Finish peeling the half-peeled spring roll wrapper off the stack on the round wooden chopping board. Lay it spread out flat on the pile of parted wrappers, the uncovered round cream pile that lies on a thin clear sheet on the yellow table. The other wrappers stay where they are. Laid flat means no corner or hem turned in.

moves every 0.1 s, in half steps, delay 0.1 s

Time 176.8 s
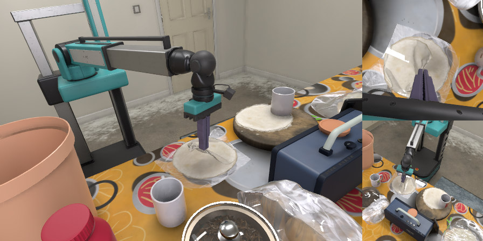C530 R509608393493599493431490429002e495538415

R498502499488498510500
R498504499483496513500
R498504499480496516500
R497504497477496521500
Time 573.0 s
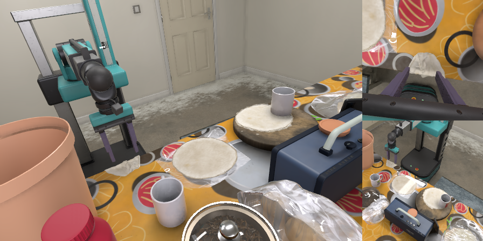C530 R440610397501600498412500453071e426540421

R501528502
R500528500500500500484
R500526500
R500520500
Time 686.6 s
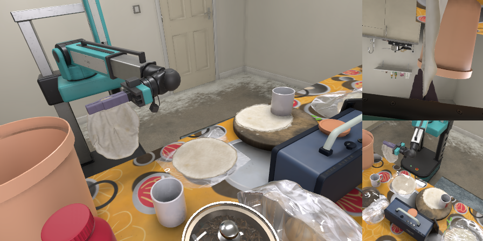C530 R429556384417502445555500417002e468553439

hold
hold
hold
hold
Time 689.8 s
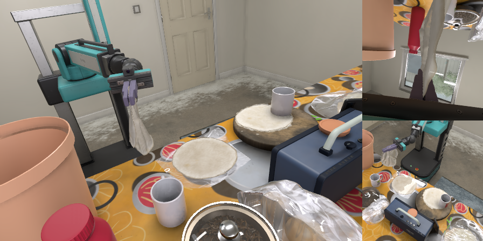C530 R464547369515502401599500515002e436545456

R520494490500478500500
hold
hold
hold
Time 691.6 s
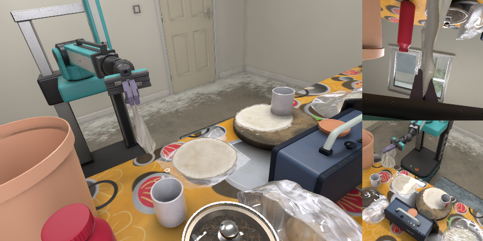C530 R469546367530502405595500530002e431544453

hold
hold
hold
R483504507500516500500
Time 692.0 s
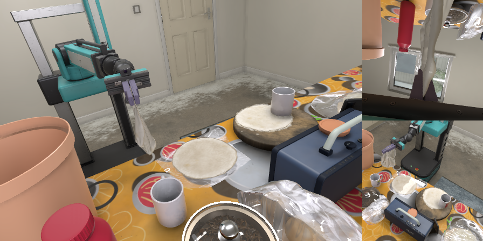C530 R469546367530502405595500530002e431544453

R466506514500532500500
R459508518500540500500
R457508516500542500500
R457508516500540500500
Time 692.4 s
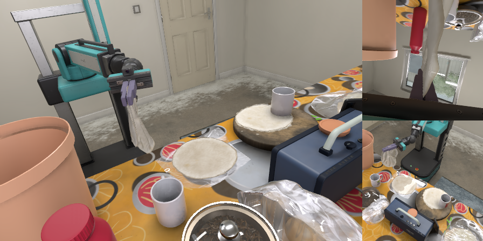C530 R462548370509502400600500509002e436545456

R457508518500538500500
R457508518500538500500
R457510518500538500500
R460510520500536500500
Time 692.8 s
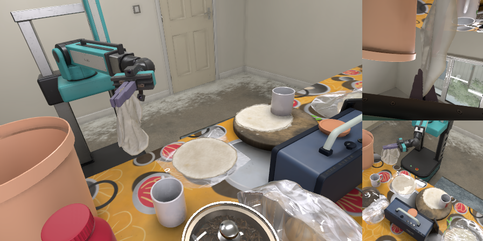C530 R453549374482502402598500482002e445546459

R460510520500534500500
R458508522500534500500
R458510522500534500500
R456510523500534500500
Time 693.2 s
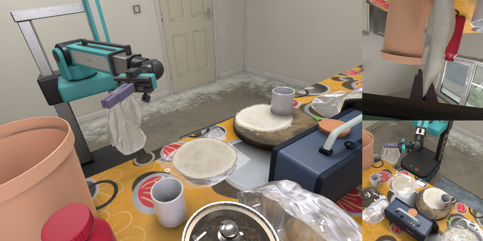C530 R445551378459502409591500459002e453548458

R456510523500532500500
R455508525500532500500
R455508525500532500500
R455510525500532500500
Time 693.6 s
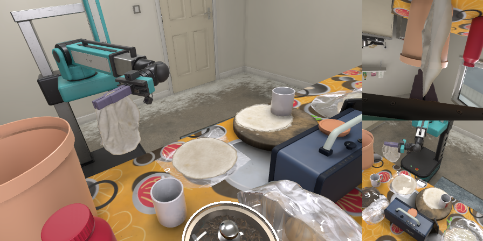C530 R435553383440502420580500440002e458550455

R455510525500530500500
R459510526500528500500
R461512525500524500500
R467514524500520500500
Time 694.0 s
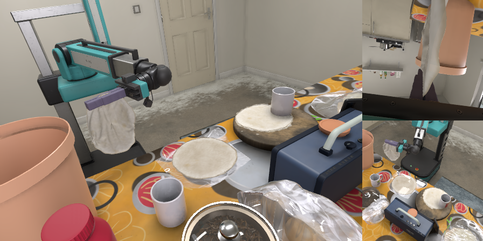C530 R427555389425502434566500425002e460552451

R469514523500516500500
R475514522502514499500
R476516519502510499500
R479520520500508500500
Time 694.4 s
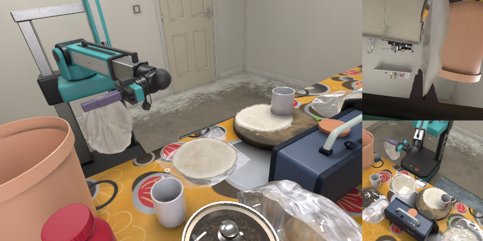C530 R421559394418502443557500418002e459554450

R479524520500508500500
R481526520500508500500
R482526517500508500500
R484528517499506498500
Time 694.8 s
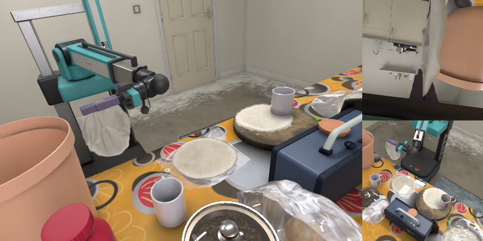C530 R416564398415502447553500415002e457558451

R486530516499506498500
R487530514
R491528511502504499500
R494528508
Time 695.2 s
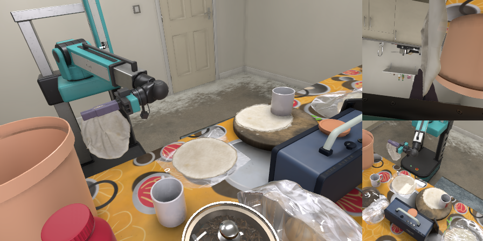C530 R413570401414502450550500414002e455563452

R496530507
R497530505
R499530504
R499532502
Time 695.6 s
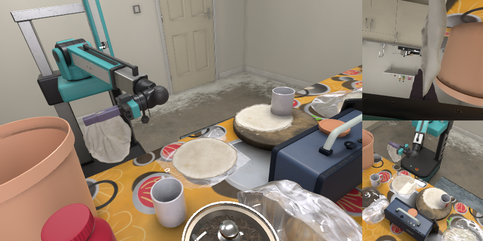C530 R413576402413502451549500413002e455568453

R499532502
R499532502
R499532502
R499532502
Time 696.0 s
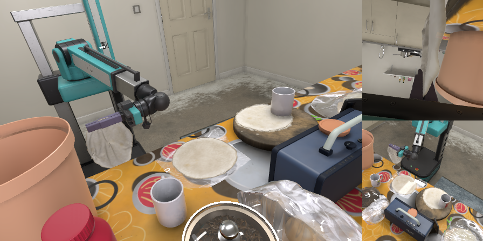C530 R412583403413502451549500413002e455574453

R498534501
R498536501
R500532500
R500520500
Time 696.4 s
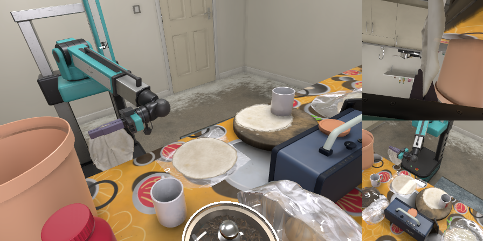C530 R412590403413502451549500413002e455580453

hold
hold
hold
hold
hold
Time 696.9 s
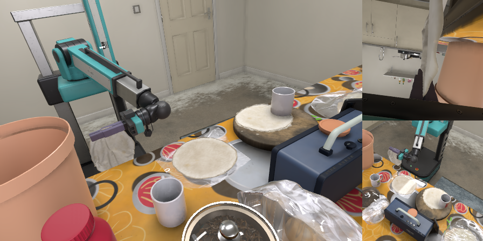C530 R412591403413503451549500413002e455582453

hold
hold
R504502493
R510506485
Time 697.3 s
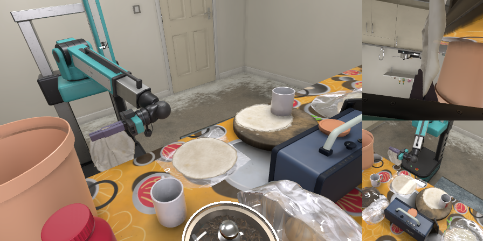C530 R412591403413503451549500413002e455582453

R511506480
R511504480
R510500483
R510500483
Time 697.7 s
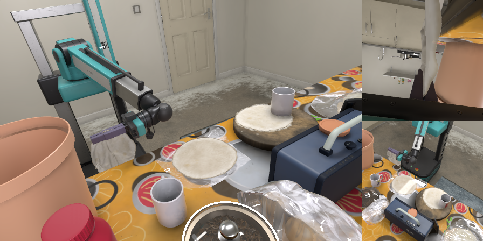C530 R414592400413502451549500413002e457583449

R508498483
R508496485
R506492486
R506490486498502501500
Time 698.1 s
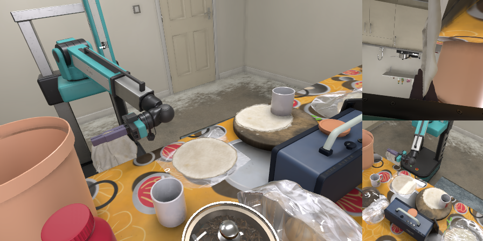C530 R416592396413503451549500413002e459582446

R506488486
R507488488500502500500
R507488488500502500500
R506488486
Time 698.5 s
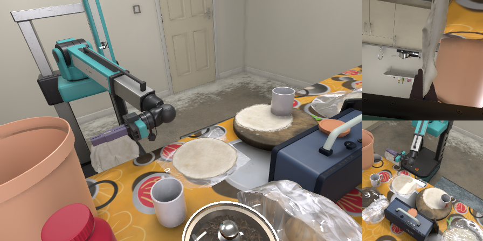C530 R417590394413502452548500413002e461581443

R506488486501502502500
R507486488
R507486488500502500500
R507486488
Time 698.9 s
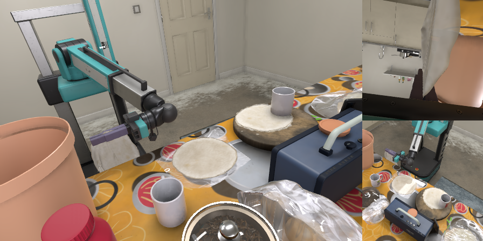C530 R419587391412502453547500412002e463579440

R504490493
hold
hold
hold
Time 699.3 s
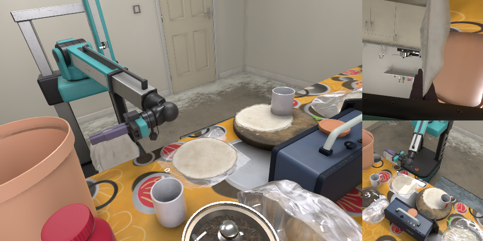C530 R420585389412502453547500412002e464578438

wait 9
R503504495
R506510490
R507514488501502498500
R507514488
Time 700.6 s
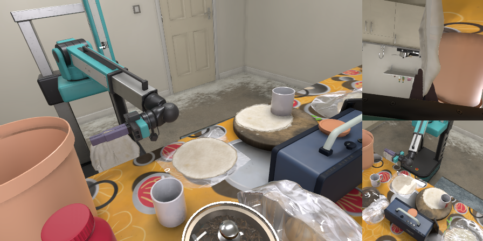C530 R420586388412502453547500412002e464579437

R505514488
R505514488
R507514488
R507514488
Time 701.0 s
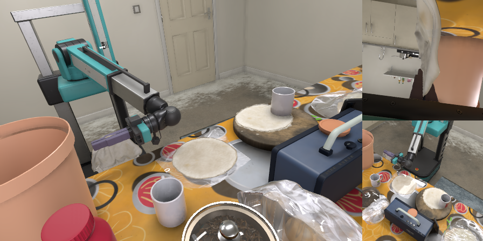C530 R421589386411503454546500411002e466581434

R505516488501500498500
R505514488
R505514488
R507514488
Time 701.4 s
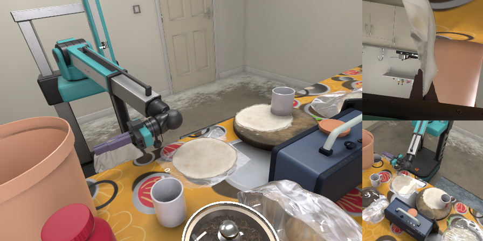C530 R423592383411504454546500411002e467583432

R507514488
R505512488501498498500
R505512488
R505512488
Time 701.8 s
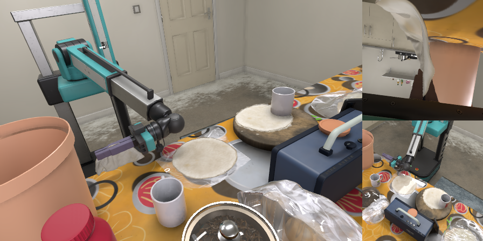C530 R424595380412505453547500412002e468585430

R507514488501500498500
R507512488
R507512488501498498500
R505512488
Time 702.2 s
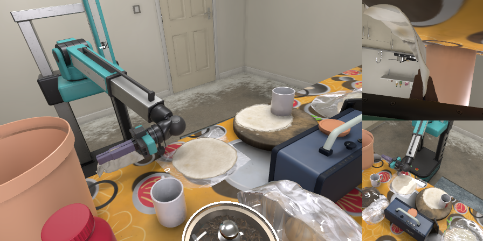C530 R425598378412506453547500412002e470586427

R505512488501498498500
R507512488
R507512490501498498500
R505512488501498498500
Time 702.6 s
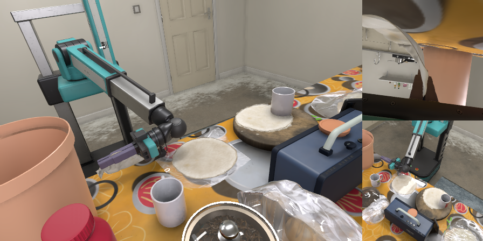C530 R426600375413508452548500412002e470588426

R505512488501498498500
R505512488501498498500
R507510490501498498500
R507510490501498498500
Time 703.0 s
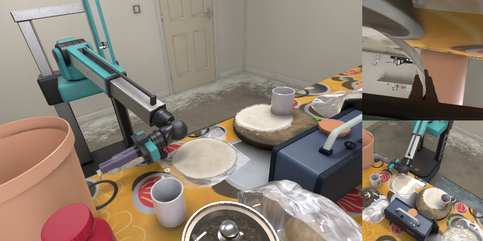C530 R428603373414510451550500413002e471589424

R507512488501498496500
R505512488
R505512488503498497500
R505512488
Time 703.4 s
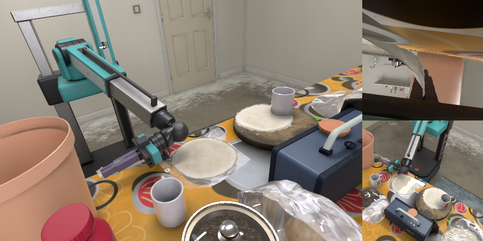C530 R429605371414512450551499414002e472590423

R505510488501496498500
R505510488501496498500
R506510490501496498500
R506510490501496498500
